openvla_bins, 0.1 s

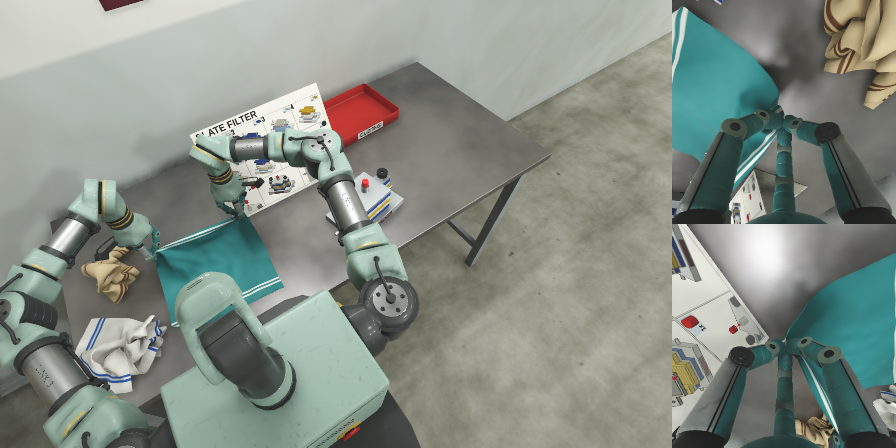R -287 -38 1026, 6 57 82, -46 75 -48, 1, tips 0 -6 147, 7 6 146, -8 6 146. L -509 77 961, 5 57 82, -100 7 1, 0, tips 0 5 146, 10 -3 143, -6 -3 145. Base. Camera 913, -5 -57 -82

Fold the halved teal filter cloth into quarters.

130 127 120 128 128 128 80 128 128 128 128 128 128 128 128 128 130 128 120 128 128 128 69 128 128 128 128 128 128 128 128 128 128 128 128
